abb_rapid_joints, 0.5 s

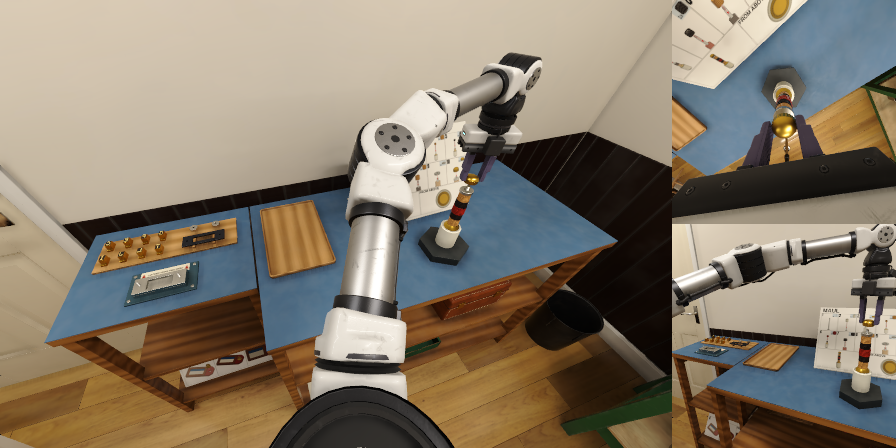R joints -10 112 99 53 66 96 -51, 861 -189 272, -1 0 -100, 15 -99 0, 32. Torso joints 687. Base. Head 13 44. Camera 250 19 632, 70 16 -69, 23 -97 0
MoveAbsJ [-10.4,111.8,99.3,53.0,66.5,96.4,-50.9], vmax, fine, tool0;
g_MoveTo 32.2;
Set_torso [686.5];
Set_base [0.0,0.0,0.0];
Set_head [13.2,44.0];

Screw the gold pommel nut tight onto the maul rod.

MoveAbsJ [-11.1,111.1,99.5,54.5,66.8,95.2,-51.5], vmax, fine, tool0;
g_MoveTo 0.4;
Set_base [-0.2,0.0,0.0];
Set_head [13.1,44.0];
